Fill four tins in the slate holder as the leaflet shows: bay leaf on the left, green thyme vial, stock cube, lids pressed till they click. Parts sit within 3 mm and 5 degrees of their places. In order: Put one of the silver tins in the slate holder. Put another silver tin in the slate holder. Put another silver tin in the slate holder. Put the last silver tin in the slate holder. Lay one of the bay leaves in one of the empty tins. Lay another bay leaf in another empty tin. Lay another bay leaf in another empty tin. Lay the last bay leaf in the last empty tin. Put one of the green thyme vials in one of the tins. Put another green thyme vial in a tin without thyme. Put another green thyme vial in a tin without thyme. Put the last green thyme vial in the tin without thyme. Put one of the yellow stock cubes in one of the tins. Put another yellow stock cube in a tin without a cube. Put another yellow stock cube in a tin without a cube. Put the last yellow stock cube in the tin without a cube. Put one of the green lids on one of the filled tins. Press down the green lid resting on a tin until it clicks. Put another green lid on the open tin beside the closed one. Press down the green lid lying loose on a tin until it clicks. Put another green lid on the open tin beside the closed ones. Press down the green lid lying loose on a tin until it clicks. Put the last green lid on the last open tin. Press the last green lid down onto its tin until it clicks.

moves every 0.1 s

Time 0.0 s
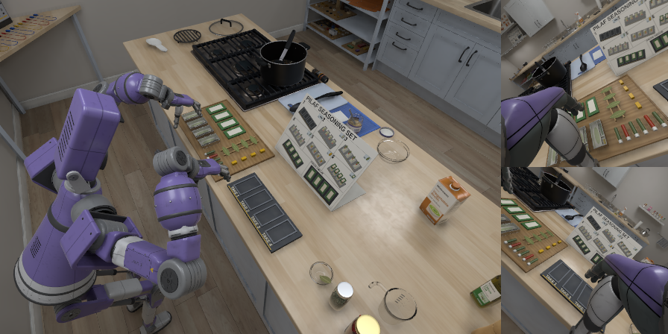C549 R465695404500600500576500565096t515488623i521606624m504606625r487607622e458686325 L434701492500600500424500435096t515512623i521394624m504394625r487393622e352683505

hold
B500499497
B502497488
B503494475
B505491462
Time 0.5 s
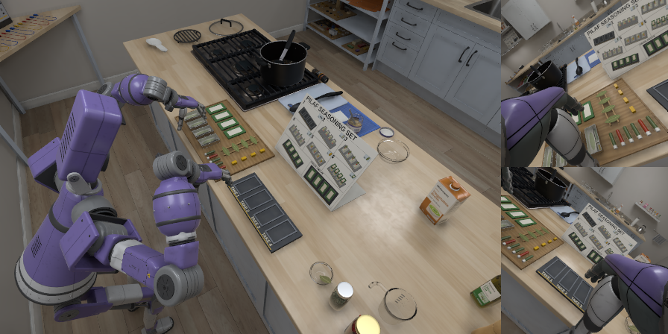C549 R467695400500600500578500562096t515488623i521606624m504606625r487607622e457686320 L439701489500600500422500437096t515512623i521394624m504394625r487393622e358683505

B506488451
B508485441
B508483433
B509482427
B509481424
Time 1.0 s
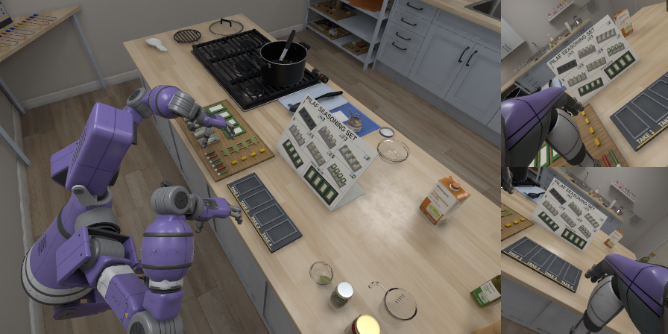C549 R476695364500600500591500541096t515488623i521606624m504606625r487607622e448686293 L471701457500600500409500459096t515512623i521394624m504394625r487393622e392683495

B509480422
B509480422
B509481424
B508483430
B508484436
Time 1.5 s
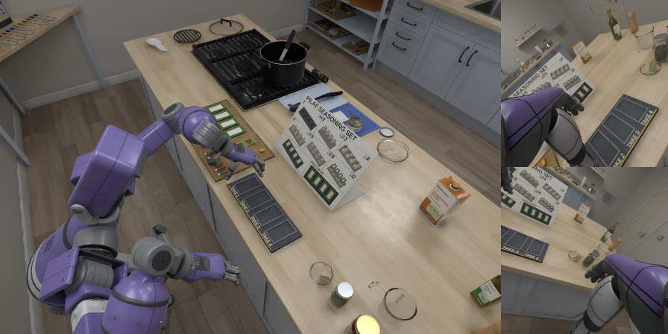C549 R475695328500600500599500517096t515488623i521606624m504606625r487607622e428686263 L494701419500600500401500483096t515512623i521394624m504394625r487393622e430683472

B507486443
B506489454
B504492465
B503494477
B501497490
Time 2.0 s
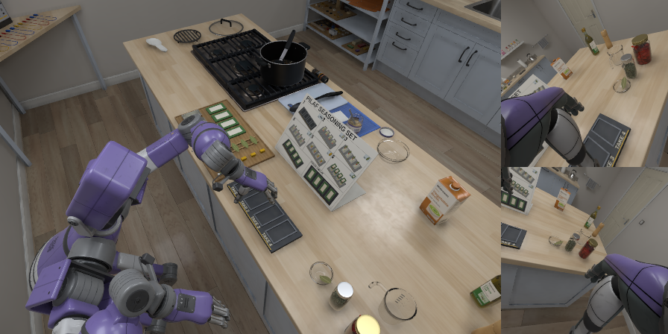C549 R470695305500600500600500501096t515488623i521606624m504606625r487607622e414686249 L503701392500600500400500499096t515512623i521394624m504394625r487393622e449683455

hold
hold
hold
hold
hold
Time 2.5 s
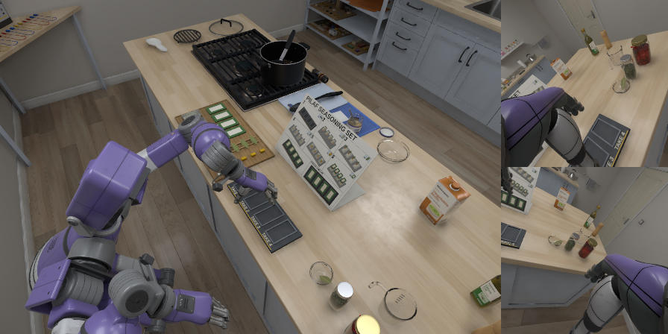C549 R470695305500600500600500501096t515488623i521606624m504606625r487607622e413686249 L503701392500600500400500499096t515512623i521394624m504394625r487393622e449683455

R500500495 L495503510500499500500
R500500491 L490505523
R500500490 L485508537500497500500
R500500492 L482510544500495500500
R500500495 L480512548500494500500
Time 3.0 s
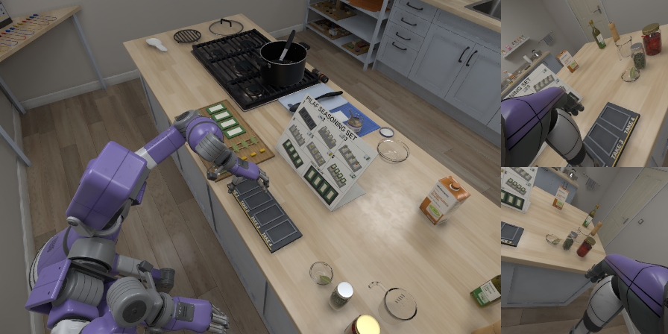C549 R470695301500600500600500501096t515488623i521606624m504606625r487607622e411688248 L496705408501600500400501494096t515512623i521394624m504394625r487393622e442687466

L479512549500494501500e466511537
L479512550500494501500
L480511548500495501500
R500500500 L479512550500494501500
L479512550501494500500
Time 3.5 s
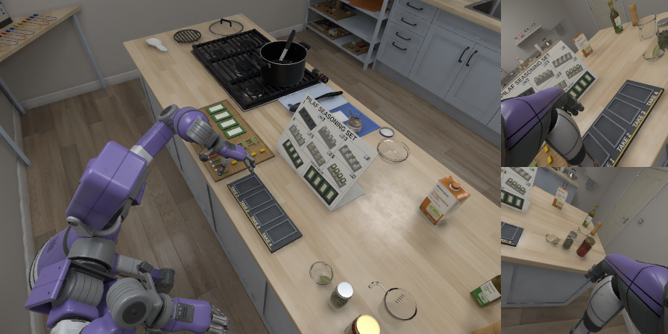C549 R470695301500600500600500501096t515488623i521606624m504606625r487607622e411688247 L485711434500600499401500483096t515512623i521394624m504394625r487393622e422694484

L479512550501494500500
L479511548500495501500
L479512549500494501500
L479512549500494500500
L480511548500494500500
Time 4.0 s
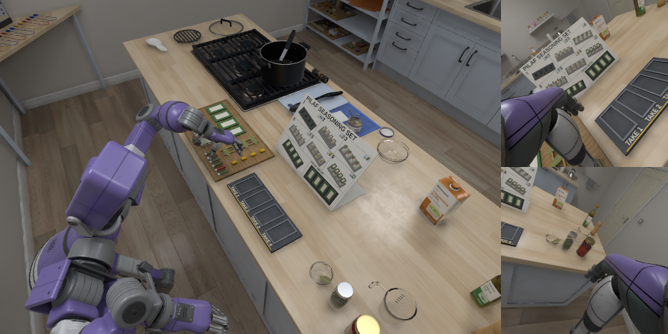C549 R470695301500600500600500501096t515488623i521606624m504606625r487607622e411688247 L473718460500600500404500473096t515512623i521394624m504394625r487393622e397701493

L479511549500494500500
L479512550501494501500e456508502
L479512550501494500500e460510500
L479512550500494500500
L480512548500495500500
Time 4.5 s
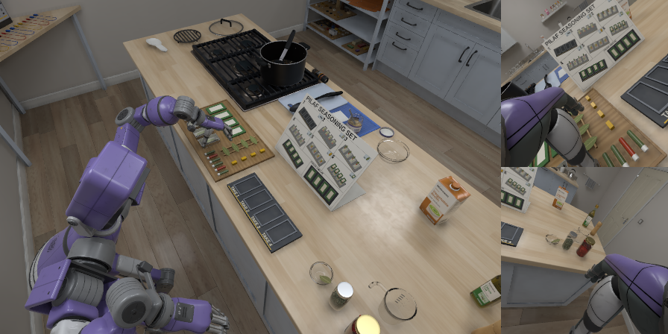C549 R470695301500600500600500501096t515488623i521606624m504606625r487607622e411688247 L462724486500600500407500463096t515512623i521394624m504394625r487393622e374706493

L479513549500494501500
L479513549500494500500
L480518548501494500500e477506494
L481523545501494500500e480507494
L485530534500495500500
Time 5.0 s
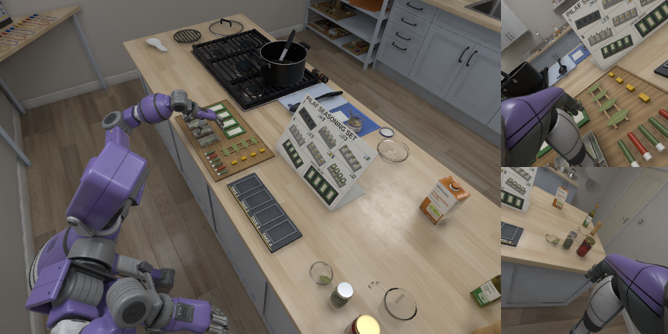C549 R470695301500600500600500501096t515488623i521606624m504606625r487607622e411688248 L451734510500600500412500453096t515512623i521394624m504394625r487393622e360708490

L488536526500495500500
L494532514501496500500
L498523504
L500512500500499500500
hold
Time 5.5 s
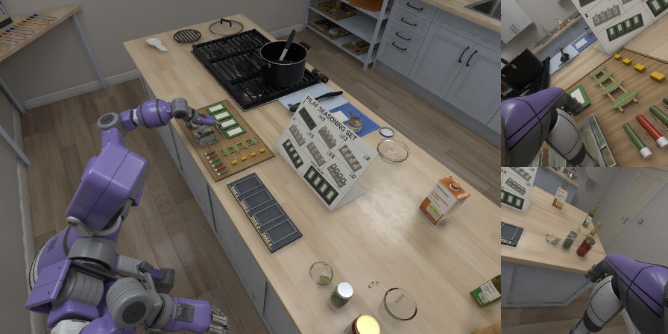C549 R470695301500600500600500501096t515488623i521606624m504606625r487607622e411688248 L449746515500600500414500449096t515512623i521394624m504394625r487393622e355709488

L501500499
hold
L500501500
L500507500
L500513500501500499500e497505499
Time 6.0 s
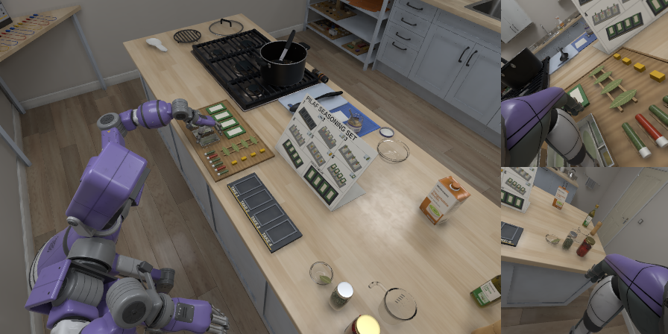C549 R470695301500600500600500501096t515488623i521606624m504606625r487607622e411688248 L449748515500600500414500449096t515512623i521394624m504394625r487393622e355709488

L500514500
L500512500t500498501i500502501m500503500r500503500
L499508501t500496501i500505501m500505500r500505500
L499504500m500505500r500505500
Lt500494501i500505500m500505500r500505500
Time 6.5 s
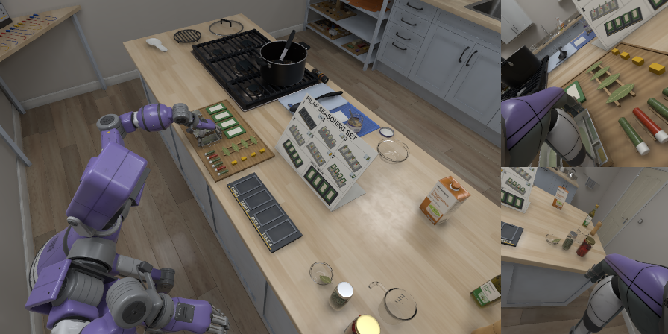C549 R470695301500600500600500501096t515488623i521606624m504606625r487607622e411688248 L449752515501600501414501449096t515509624i521398625m504398625r488398622e354710488

L500501500i500503501m500501500r500506500
Lt500488503i500505502m500502501
Lt500481503i500509502m500504500r500502500
L500498500t500479503i500511502m500504500r500503501
L502489498
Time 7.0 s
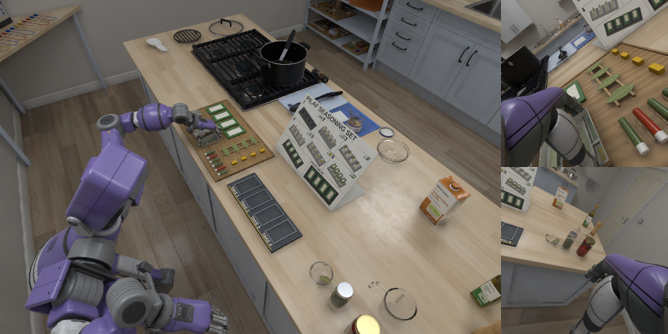C549 R470695301500600500600500501096t515488623i521606624m504606625r487607622e411688248 L449752515500600501414501449092t516507625i521400625m504400625r487400621e354710488

L505479493
L514478479
L523483465r500503501
L530490456499500500500e525497509
L530497454499500499500e530500509
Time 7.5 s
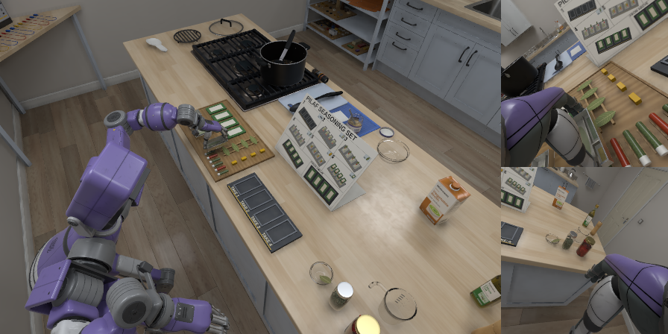C549 R470695301500600500600500501096t515488623i521606624m504606625r487607622e411688248 L459743500501600500414501449092t516507625i521400625m504399625r487400622e362708491

L530500453
L531500452t499482502r501502500
L531500452499500500500
L531500452499500499500
L531500453
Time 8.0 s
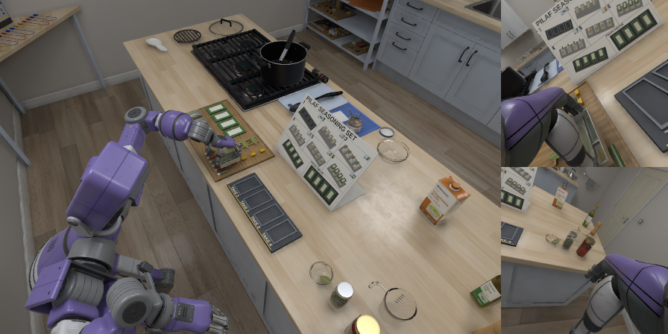C549 R470695301500600500600500501096t515488623i521606624m504606625r487607622e411688248 L474743477502600499414501449092t515506624i521400625m504399625r488399622e382705494

L531500453
L530500454499500499500
L531501453
L531500452e554495485
L531500452500500499500e554492480
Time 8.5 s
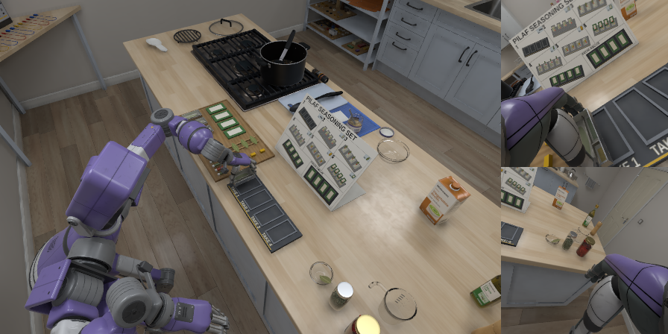C549 R470695301500600500600500501096t515488623i521606624m504606625r487607622e411688248 L493743450503600498414502449092t515506624i521400625m504399625r488399622e410704490

L531499452
L530500454499501499500
L530500453t500482503m500505501r500503501
L531500453499500499500
L530500454
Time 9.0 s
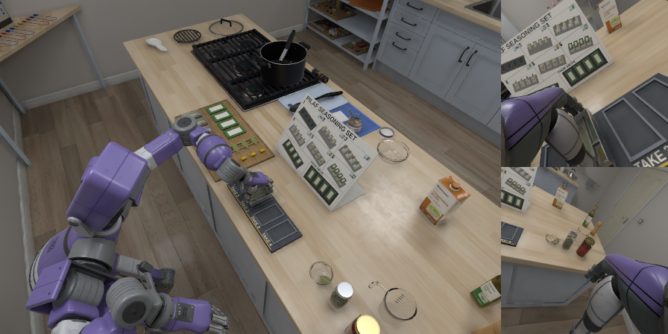C549 R470695301500600500600500501096t515488623i521606624m504606625r487607622e411688248 L509744425504600497414502449092t515507625i521400626m504400626r488400622e436702475

L530500452500500498500e537496461
L530500453
L530500453
L529501456499500499500
L527502459
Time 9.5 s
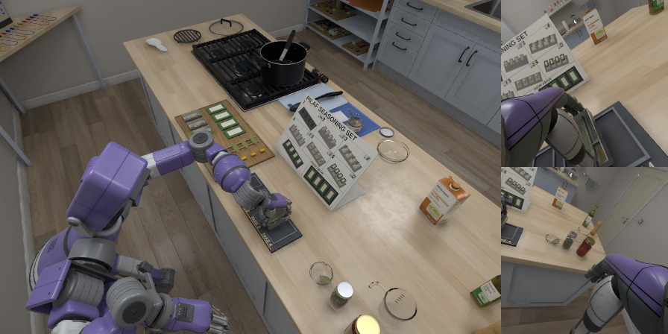C549 R470695301500600500600500501096t515488623i521606624m504606625r487607622e411688248 L524744403505600497414503449092t515507625i521400626m504400626r488400622e454701452

L520505470e514500468
L512507481
L506505493
L502503498
hold
hold
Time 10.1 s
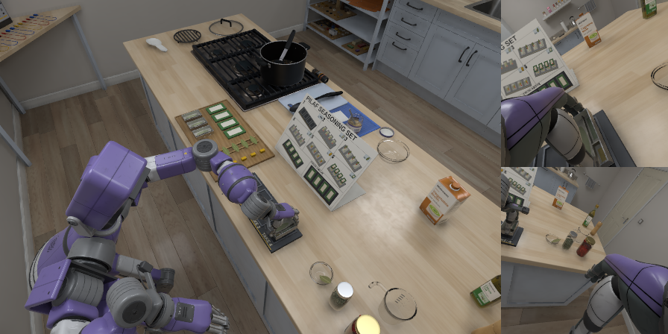C549 R470695301500600500600500501096t515488623i521606624m504606625r487607622e411688247 L530746394506600497414503449092t515507625i521400626m504400626r488400622e459702442

L498505500501500500500
L497510500502501500500
L497511500
L498508500
L497504501
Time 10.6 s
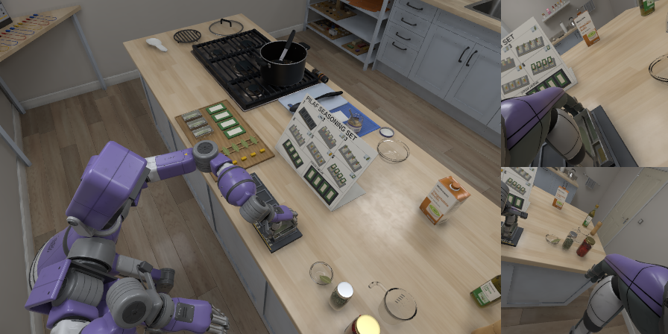C549 R470695301500600500600500501096t515488623i521606624m504606625r487607622e411688247 L529750394506600499414504450092t515507625i521400626m504400626r488400622e459703443

L496502501
L498502500502500503500
L501504499504500506500
L502504499503500506500
L502502500t500487502i499508502m500504500r500501500
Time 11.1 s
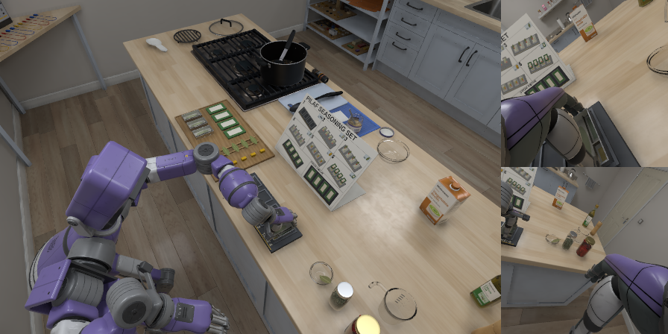C549 R470695301500600500600500501096t515488623i521606624m504606625r487607622e411688247 L529751394500600502413501450092t516507625i521400625m504399626r488400622e460704440

L502501500t500496501i500503501m500501500
L501502500t500501500i500499500m500499500r500499500
Lt500501500i500499500m500498500
Lt500501500i500498500m500498500r500498500
Lt500501500i500499500m500497500r500497500
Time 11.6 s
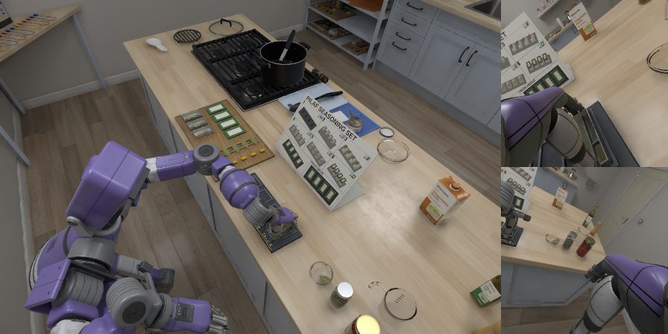C549 R470695301500600500600500501096t515488623i521606624m504606625r487607622e411688247 L529752394499600502413500450096t516510624i521396625m504398626r488398622e460704439

Lt500502499i500498499m500497500r500496500
L500499500
L499490502
L495480507
L487479521m500499500r500499500e490487525
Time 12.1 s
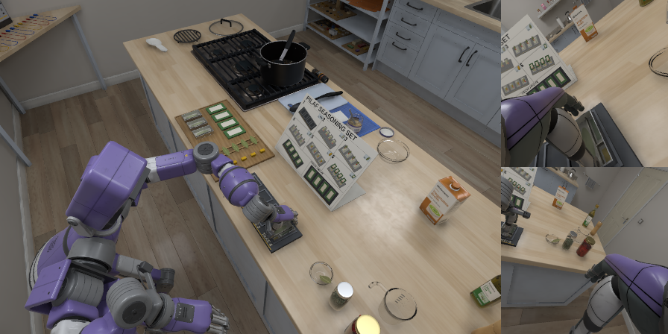C549 R470695301500600500600500501096t515488623i521606624m504606625r487607622e411688247 L528748395500600502413501450096t516512623i521395624m504395626r488394622e459702441

L478484535
L473491543
L471496546t499501500
L471499545
L471500546e467499543
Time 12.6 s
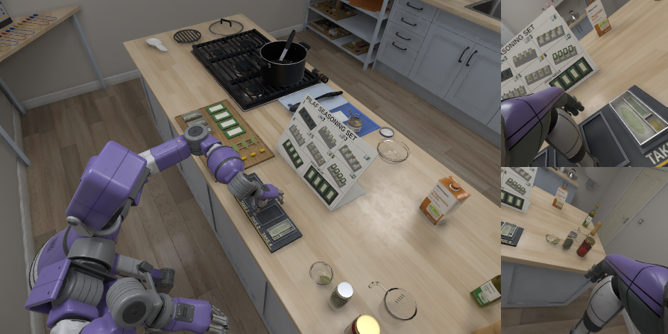C549 R470695301500600500600500501096t515488623i521606624m504606625r487607622e411688247 L514743416500600502413501450096t515512623i521394624m504394626r488393622e447700463

L471501547
L471500547
L471500545
L470500546
L471500546
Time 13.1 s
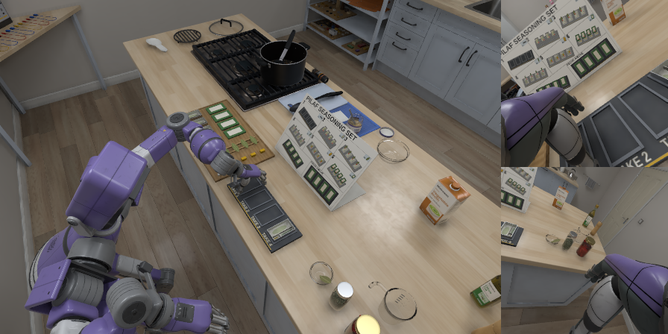C549 R470695301500600500600500501096t515488623i521606624m504606625r487607622e411688247 L500743438500600502413501450096t515513623i521394624m504394626r488393622e425702483

L471500545499499500500
L471500546
L471500546
L471500545
L470500546
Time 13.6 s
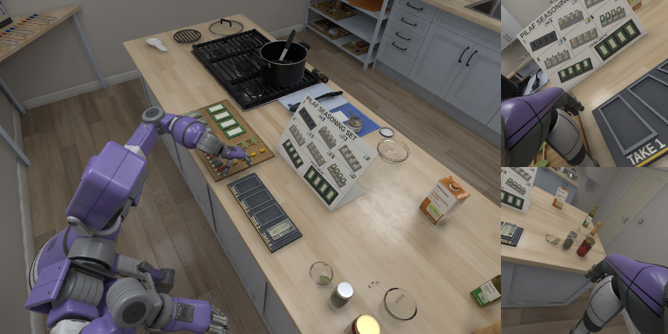C549 R470695301500600500600500501096t515488623i521606624m504606625r487607622e411688247 L484743462500600501414501449096t515513623i521394624m504394626r488393622e398704493

L471500546
L471500547e451506502
L471500545e456507499
L471500546e458508497
L471499546
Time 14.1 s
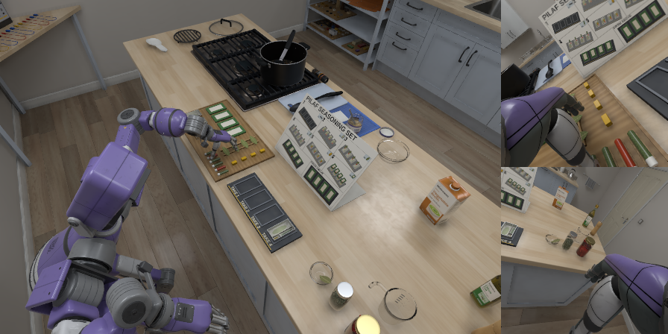C549 R470695301500600500600500501096t515488623i521606624m504606625r487607622e411688248 L467743488500600501414501449096t515513623i521394624m504394626r488393622e373707493

L470501546
L471501545
L471500546e474507493
L472499545
L471500546
